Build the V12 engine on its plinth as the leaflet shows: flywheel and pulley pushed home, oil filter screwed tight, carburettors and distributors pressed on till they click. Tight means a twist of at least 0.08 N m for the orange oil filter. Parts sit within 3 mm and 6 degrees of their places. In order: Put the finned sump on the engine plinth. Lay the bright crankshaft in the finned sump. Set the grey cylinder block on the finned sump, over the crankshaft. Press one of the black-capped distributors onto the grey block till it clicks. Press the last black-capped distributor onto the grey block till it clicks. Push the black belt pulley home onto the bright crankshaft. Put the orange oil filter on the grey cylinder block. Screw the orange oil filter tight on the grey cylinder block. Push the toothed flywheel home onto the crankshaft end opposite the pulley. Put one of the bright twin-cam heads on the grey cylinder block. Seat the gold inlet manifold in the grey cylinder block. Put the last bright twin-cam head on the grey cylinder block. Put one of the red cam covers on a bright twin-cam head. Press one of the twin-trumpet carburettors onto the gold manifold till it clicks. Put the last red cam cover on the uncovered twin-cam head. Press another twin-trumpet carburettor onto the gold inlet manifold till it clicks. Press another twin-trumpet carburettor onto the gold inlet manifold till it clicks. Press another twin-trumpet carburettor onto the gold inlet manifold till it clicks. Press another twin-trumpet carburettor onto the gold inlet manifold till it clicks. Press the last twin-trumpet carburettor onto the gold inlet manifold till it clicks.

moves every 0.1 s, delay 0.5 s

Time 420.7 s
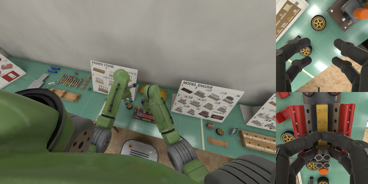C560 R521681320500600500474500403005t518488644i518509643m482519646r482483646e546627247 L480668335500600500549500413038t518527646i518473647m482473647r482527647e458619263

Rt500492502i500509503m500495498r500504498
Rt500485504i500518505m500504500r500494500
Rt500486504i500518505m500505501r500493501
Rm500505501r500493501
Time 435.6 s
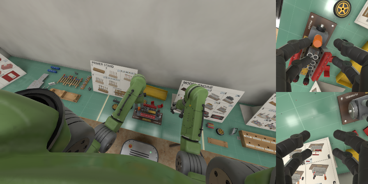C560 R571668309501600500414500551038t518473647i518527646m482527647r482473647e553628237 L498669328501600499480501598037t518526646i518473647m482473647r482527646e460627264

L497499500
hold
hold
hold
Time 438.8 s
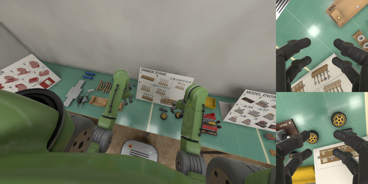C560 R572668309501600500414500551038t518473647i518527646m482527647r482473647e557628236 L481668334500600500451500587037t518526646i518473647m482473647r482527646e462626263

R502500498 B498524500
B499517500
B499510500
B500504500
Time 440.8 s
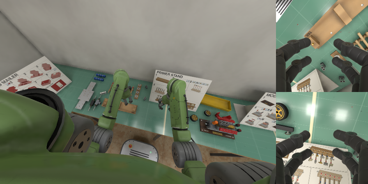C560 R548675325501600499400501496038t518473647i518527646m482527647r482473647e551629250 L480668334500600500451500587037t518526646i518473647m482473647r482527646e458626263

R472526533502469501500
R479529533502470501500
R484529531502473501500
R488524525502478501500
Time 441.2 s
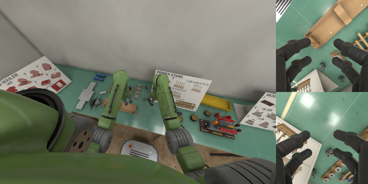C560 R531681339501600499412500453038t518473647i518527646m482527647r482473647e545627264 L480668334500600500451500587037t518526646i518473647m482473647r482527646e459626263

R491519518501483501500
R496510510501491501500
R499502503502497501500
hold
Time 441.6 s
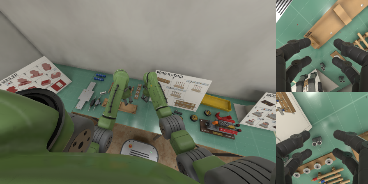C560 R522691351501600499437500423038t518473647i518527646m482527647r482473646e541625275 L481668334500600500451500587037t518526646i518473647m482473647r482527646e459626263

hold
R501499499
hold
R502500499
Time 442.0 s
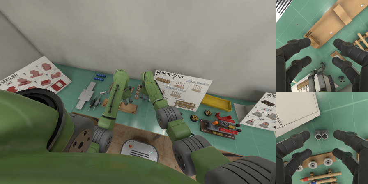C560 R519698358500600499453499412038t518473647i518527646m482527647r482473646e538621285 L481668334500600500451500587037t518526646i518473647m482473647r482527646e459626262

R503500499
hold
hold
hold
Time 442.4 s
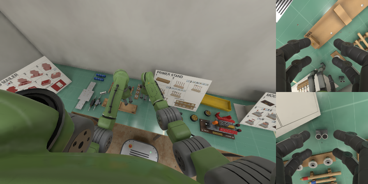C560 R519698358500600500454500411038t518473647i518527646m482527647r482473647e538622284 L480668334500600500451500587037t518526646i518473647m482473647r482527646e459626263

R493508502
R487516505500499500500
R488517505
R493515503
R498515500
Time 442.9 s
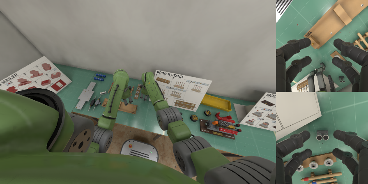C560 R520699358500600500454500411038t518473647i518527646m482527647r482473647e538622284 L480668334500600500451500587037t518526646i518473647m482473647r482527646e459626263

R500513498
R501508498
hold
hold
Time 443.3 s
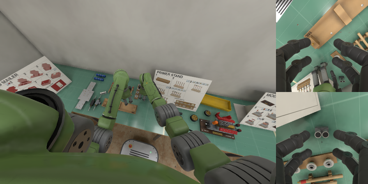C560 R516704360500600500454500411038t518473647i518527646m482527647r482473646e536620289 L480668334500600500451500587037t518526646i518473647m482473647r482527646e459626263

hold
Rt500506500i500495500m500494500r500505500
Rt500512500i500489500m500489500r500511500
Rt500512500i500489500m500488500r500512500
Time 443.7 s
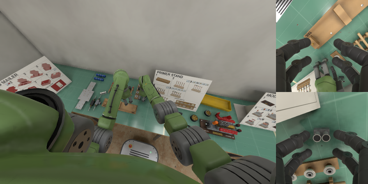C560 R515710360500600500454500411038t518473647i518527646m482527647r482473646e535619291 L480668334500600500451500587037t518526646i518473647m482473647r482527646e459626263

Rt500506500i500490500m500495500r500510500
Rt500501500i500501500m500495500r500505500
Rt500505498i500494498m500495498r500504498
Rt500512495i500485494m500487495r500511495
Rt500517493i500476490m500480491r500518491
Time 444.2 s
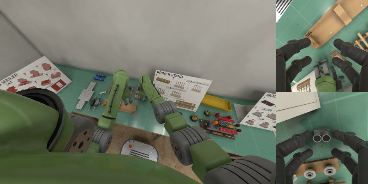C560 R515710360500600500454500411029t518478647i518523646m482523647r482477647e535619291 L480668334500600500451500587037t518526646i518473647m482473647r482527646e459626263

R501491499t500517492i500475489m500482491r500517491
R502476497t500518493i500475489r500512494
R505468491t500517493m500488494
R511469482
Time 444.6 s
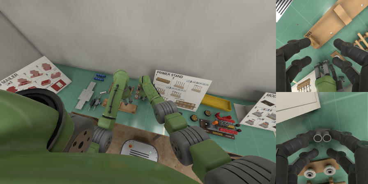C560 R515710360500600500454500411021t518483647i518520647m482513646r482487646e535619291 L480668334500600500451500587037t518526646i518473647m482473647r482527646e459626263

R515473476i500475490
R517476473
R517477472
R517477472t500516493i500476490m500489495r500511495
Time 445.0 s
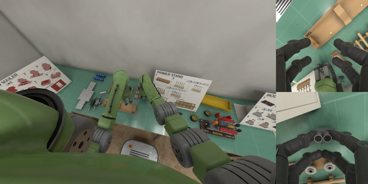C560 R516703360500600501454501411018t518485646i518519646m482505642r482494642e537621285 L480668334500600500451500587037t518526646i518473647m482473647r482527646e459626262

R517477473
R517478473
R517478472
R518477472
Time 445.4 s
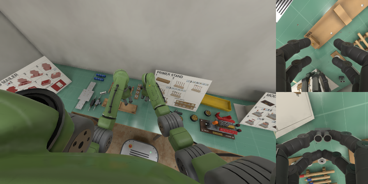C560 R521693352500600501454501411018t518485647i518519647m482505642r482494642e540626276 L480668334500600500451500587037t518526646i518473647m482473647r482527646e459626263

R521479474499504500500t500515494i500477491m500490495r500510496
R526484477498510500500
R531488482498517499500e509492484 Le500501501
R535492486499522499500
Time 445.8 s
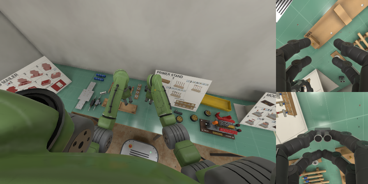C560 R527683340499600502454501411019t518484647i518519647m482505643r482494642e545627264 L480668334500600500451500587037t518526646i518473647m482473647r482527646e459626263

R537495488499525499500i500478491m500491495r500509495
R537496489499526500500m500491496r500509496
R537495489500527500500
R538495489500527499500
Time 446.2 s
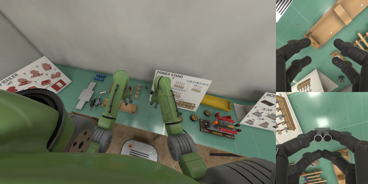C560 R536675330499600501448501414019t518484647i518519647m482505643r482494643e548627254 L480668334500600500451500587037t518526646i518473647m482473647r482527646e459626263

R537495489499526499500
R537495489499526499500
R536495489500526500500
R536495489500526500500
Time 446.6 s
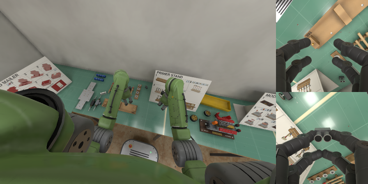C560 R554673324499600501419500442019t518484647i518519647m482505643r482494643e553627247 L480669334500600500451500587037t518526646i518473647m482473647r482527646e459627263

R537494489499525499500
R537494489499525499500t500514495i500479492m500492496r500508496
R537495489500526499500
R536495489500526499500
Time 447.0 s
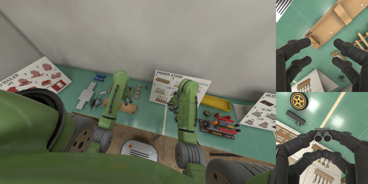C560 R570671319500600501403500478019t518484647i518519647m482506643r482494643e555627245 L480669334500600500451500587037t518526646i518473647m482473647r482527646e459627263

R536494489499526499500
R536495489499526500500t500513495i500480493m500493497r500507497
R537495489500526500500i500481493r500506497
R536495489500526499500m500494497
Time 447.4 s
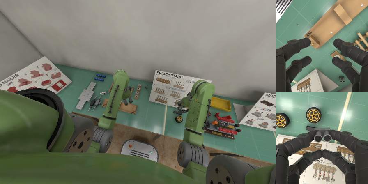C560 R586668314500600500401500516019t518484647i518519647m482506643r482494643e558627245 L480669334500600500451500587037t518526646i518473647m482473647r482527646e458627263

R536494489500525499500t500512495i500482493
R536494489500525499500r500505497
R536494489500526499500
R536494489500526499500
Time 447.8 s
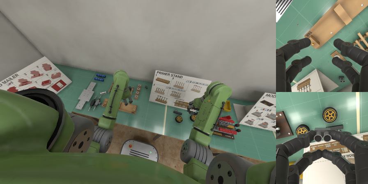C560 R600667310500600500413500549019t518484647i518519647m482506643r482494643e562627247 L480669334500600500451500587037t518526646i518473647m482473647r482527646e458627263

R537494489500526499500
R536495489500526500500t500513495i500481492m500493497r500507497
R536494489500526500500
R536494489500525499500
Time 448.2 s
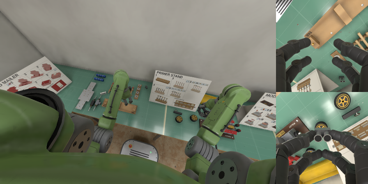C560 R615665306500600500437500578019t518484647i518519647m482506643r482494643e568626250 L480669334500600500451500587037t518526646i518473647m482473647r482527646e458627263

R536494489500526499500
R535495489500526499500
R534499488500522499500
R533506487500515499500
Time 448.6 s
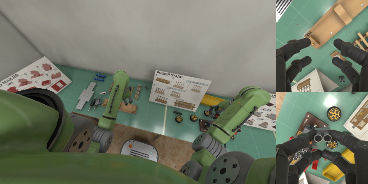C560 R633662300499600500477500597019t518484647i518519647m482505643r482493643e579625253 L480669334500600500451500587037t518526646i518473647m482473647r482527646e458627263

R531513486500508499500
R528518486
R523523487
R516527490
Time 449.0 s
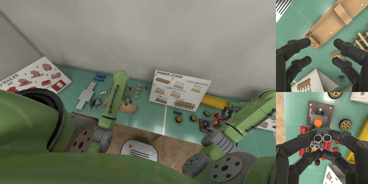C560 R647661296499600500511500599019t518484647i518519647m482505643r482493643e587623255 L480669334500600500451500587037t518526646i518473647m482473647r482527646e458627263

R509527494
R502524498
R498516499
R497507500
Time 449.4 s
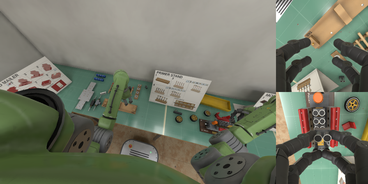C560 R663667290499600499527501596019t518484647i518519647m482505643r482493643e598624255 L480669334500600500451500587037t518526646i518473647m482473647r482527646e458627263

hold
R499499499
R499499499
hold
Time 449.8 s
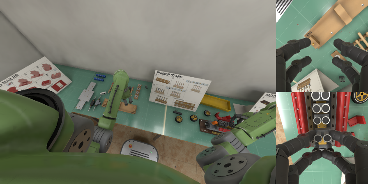C560 R667677288499600499526501596019t518484647i518519647m482505643r482493643e598626254 L480669334500600500451500587037t518526646i518473647m482473647r482527646e458627263

hold
R497498500
hold
hold
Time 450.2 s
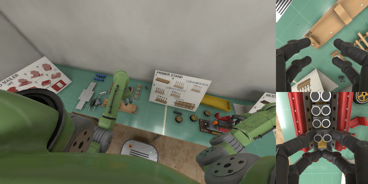C560 R666680288500600500526500597019t518484647i518519647m482505643r482493643e598627254 L480669334500600500451500587037t518526646i518473647m482473647r482527646e458627263

hold
R498500499
R498501499499500500500
R498502499
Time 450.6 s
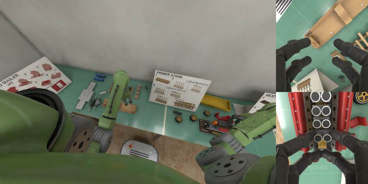C560 R666679288500600500526500597019t518484647i518519647m482505643r482493643e597628254 L480669334500600500451500587037t518526646i518473647m482473647r482527646e458627263

R498503499
R498504499500499500500
R499503499
R499503499
hold
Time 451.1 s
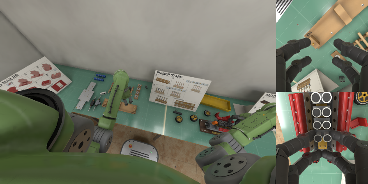C560 R666680288500600499526501597019t518484647i518519647m482505643r482493643e597628254 L480669334500600500451500587037t518526646i518473647m482473647r482527646e458627263

R499499499
hold
hold
hold
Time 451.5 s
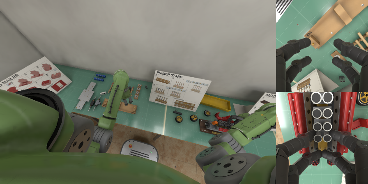C560 R666682288500600499525501597019t518484647i518519646m482505643r482493643e597628254 L480669334500600500451500587037t518526646i518473647m482473647r482527646e458627263

R498499499
hold
Re501507501
R499502500
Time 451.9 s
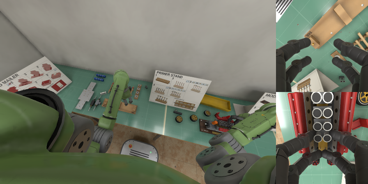C560 R666682288500600499525501597019t518484647i518519646m482505643r482493643e597628254 L480669334500600500451500587037t518526646i518473647m482473647r482527646e458627263

R499505500
R498507499t500514494i500480493m500492496r500508497
R498509499t500515494
R499510499r500509496
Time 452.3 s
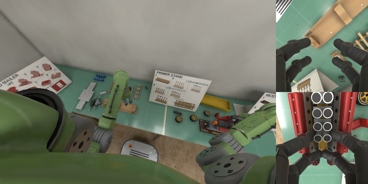C560 R666681288500600499525501597019t518484647i518519646m482505643r482493643e597629254 L480669334500600500451500587037t518526646i518473647m482473647r482527646e458627263

R499510499t500516493i500479492m500490495r500510495
R498510499i500478492
R498509499t500517493i500477491m500489495r500511495
R498504499i500476491m500488494
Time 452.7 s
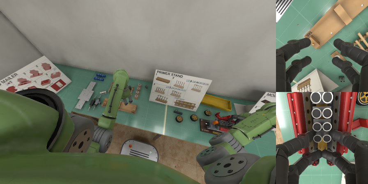C559 R666680288500600499525501597018t518484647i518519646m482505643r482494643e598628254 L481667334500600500451500587037t518526646i518473647m482473647r482527646e459626264

R498499499r500512494
R498498499
Rt500518493i500476490
hold
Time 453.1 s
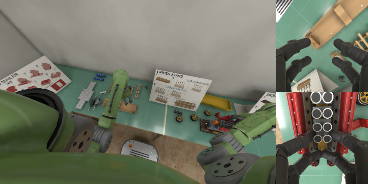C559 R667680289500600499525501597018t518484646i518518646m482505643r482494643e599628255 L481667335500600500451500587037t518526646i518473647m482473647r482527646e459626264

hold
Rt500516493i500477491m500490495r500510495
Rt500512495i500483494m500493497r500507497
Rt500504499i500494499m500497499r500503499
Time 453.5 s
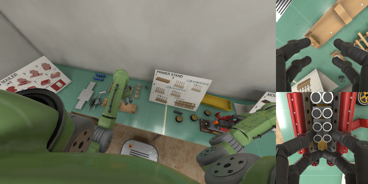C560 R665680288500600499525501597018t518484647i518518646m482505643r482494643e597628254 L480667334500600500451500587037t518526646i518473647m482473647r482527646e458626263

Rt500499500i500501500m500501500r500499500
Rt500499500m500501500r500499500
Rt500498500i500502500m500502500r500498500
Rt500498500i500502500m500502500r500498500
Rt500495500i500505500m500508501r500492501
Rt500494499i500507499m500512502r500489502
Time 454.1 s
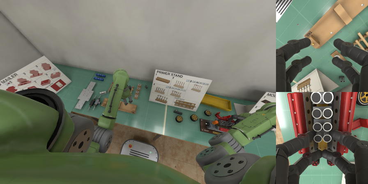C560 R665680288500600499525501597022t518483647i518520647m482507643r482493643e597628254 L480667334500600500451500587037t518526646i518473647m482473647r482527646e458626263

Rt500496499i500505499m500512502r500488502
Ri500501500m500509502r500491502
R499496500i500497500m500506501
R498484500r500497501
R493473501t500497500i500501500m500506500r500495500
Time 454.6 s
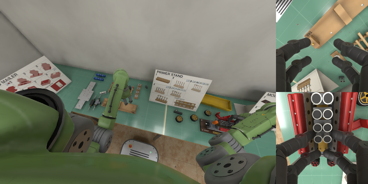C560 R665680288500600499525501597031t518478647i518525647m482513644r482486644e597628254 L480667334500600500451500587037t518526646i518473647m482473647r482527646e458626263

R478475506500499500500r500495500
R461484512500497501500
R451490515500496501500
R448493515500496500500
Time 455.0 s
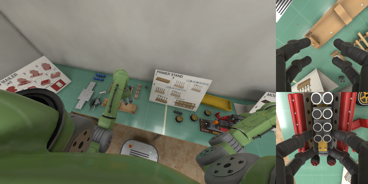C560 R665678288500600499525501597033t518476646i518525646m482522646r482478646e597628254 L480667334500600500451500587037t518526646i518473647m482473647r482527646e458626263

R448495515500496500500
R448496515500496501500
R448496515500496501500
R448496514500496501500
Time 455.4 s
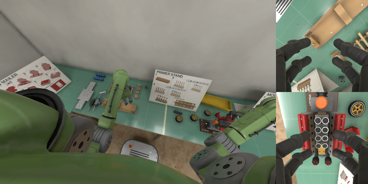C560 R652670293500600499522501598037t518474646i518527646m482527646r482473646e589630254 L480667334500600500451500587037t518526646i518473647m482473647r482527646e458626263

R448497512500496501500
R447498510500496501500
R446499507500496501500
R446499506500496501500
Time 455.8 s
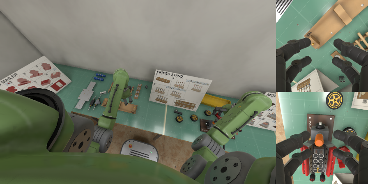C560 R633668299501600500517500599038t518473646i518527646m482527646r482473646e579632252 L480667334500600500451500587037t518526646i518473647m482473647r482527646e458626263

R446500505500496501500
R446500505500496501500
R448500505500496501500
R452500504500496501500
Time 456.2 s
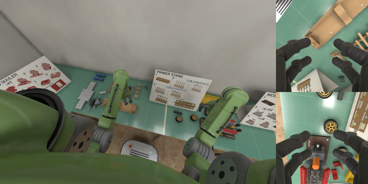C560 R608667304501600500510500599038t518473646i518527646m482527646r482473646e564633247 L480667334500600500451500587037t518526646i518473647m482473647r482527646e458626263

R460500503500497501500
R469500502500498501500
R483500501
hold
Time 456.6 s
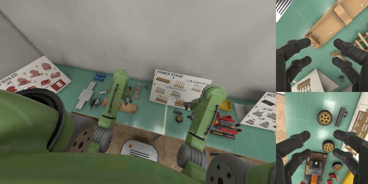C560 R588667307501600500505500600038t518473646i518527646m482527646r482473646e558632243 L480667334500600500451500587037t518526646i518473647m482473647r482527646e459626264

hold
hold
hold
hold
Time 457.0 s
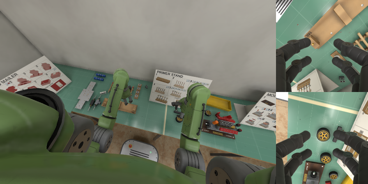C560 R573667309501600499501501600038t518473646i518527646m482527646r482473646e554632240 L480667334500600500451500587037t518526646i518473647m482473647r482527646e459626264

Re498482492
Re498481492
R500500499
Re498482492
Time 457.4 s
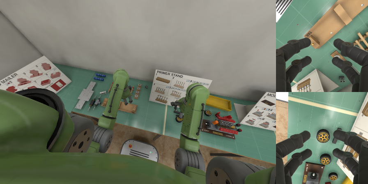C560 R572667309501600499501501600038t518473646i518527646m482527646r482473646e554632240 L480667334500600500451500587037t518526646i518473647m482473647r482527646e459626264

Re498482492
hold
B502503500
B507513500
B513526501
B520539501
B524547502
B526551502
B525549502
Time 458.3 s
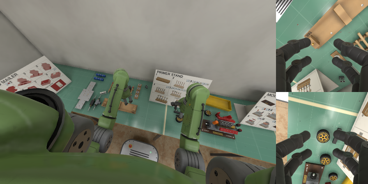C559 R572667309500600500501500600038t518473646i518527646m482527646r482473646e554632240 L480667335500600500451500587037t518526646i518473647m482473647r482527646e458626264

B523544501
B518535501
B511522501
hold
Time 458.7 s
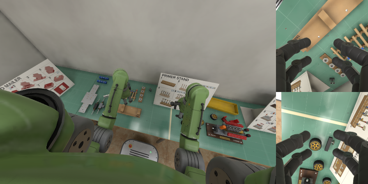C559 R571667310500600500501500600038t518473646i518527646m482527646r482473646e551632243 L479667335500600500451500587037t518526646i518473647m482473647r482527646e455626266

hold
hold
hold
hold
